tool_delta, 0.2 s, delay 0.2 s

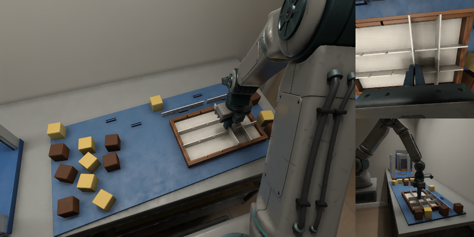R 191 631 411, 1 100 0, 94 -1 35, 2. Base. Camera 696, 1 82 57, 100 -1 0

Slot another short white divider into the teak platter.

R501499505501500500498 B500500500
